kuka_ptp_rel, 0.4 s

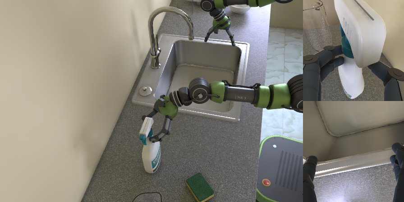R joints 0 39 37 0 -116 0, 601 -220 945, 0 0 -100, 100 0 0, 126, tips 0 -75 146, 12 74 147, -12 74 147. L joints 19 12 86 -25 -30 133, 640 546 1107, 24 87 -43, 96 -27 -1, 23, tips 0 18 144, 12 -20 146, -12 -22 146. Torso joints 816. Camera 323 1001 1954, 34 -54 -77, -90 -42 -10

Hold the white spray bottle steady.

R: PTP_REL {A1 -0.01, A2 0.12, A3 -0.26, A4 0.00, A5 0.13, A6 0.02}
L: PTP_REL {A1 -0.14, A2 -7.95, A3 13.78, A4 26.75, A5 -4.51, A6 -28.19}
L: GRIP(7.9)
